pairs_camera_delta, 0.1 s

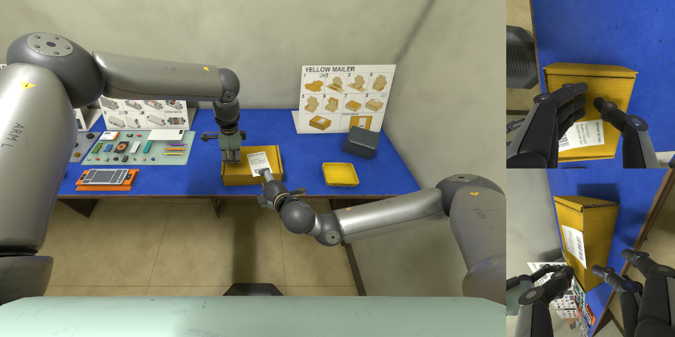R 36 49 662, -31 -30 90, 13 93 35, 25, tips 0 -35 145, 23 54 147, 0 9 146, -23 54 146. L -78 -48 720, -1 53 85, -4 -85 53, 10, tips 0 13 144, 23 -13 146, 0 -14 146, -23 -15 146. Base. Head 0 52. Camera 641, 0 -61 -79

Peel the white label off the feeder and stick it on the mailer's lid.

R: position x=-19 y=-7 z=+17 rotation rx=+0.4 ry=+0.0 rz=+0.1 grip=+1 thumb thumb_x=+0 thumb_y=+0 thumb_z=+0 index index_x=+0 index_y=+0 index_z=+0 middle middle_x=+0 middle_y=+0 middle_z=+0 | L: position x=+1 y=+6 z=+8 rotation rx=+0.2 ry=+0.1 rz=-0.1 grip=+4 thumb thumb_x=+0 thumb_y=+3 thumb_z=+1 index index_x=+0 index_y=-2 index_z=+1 middle middle_x=+0 middle_y=-1 middle_z=+1 ring ring_x=+0 ring_y=+0 ring_z=+1 | base forward=+0 left=+0 turn_left=+0.0
